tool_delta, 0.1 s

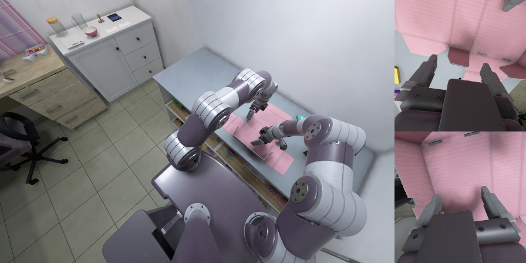R 370 743 322, -20 96 19, 71 1 70, 84. L 357 699 483, 6 100 3, -69 6 -72, 93. Base. Camera 794, 0 89 45, 100 0 0

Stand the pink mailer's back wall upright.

R500500500 L500499500500499503500
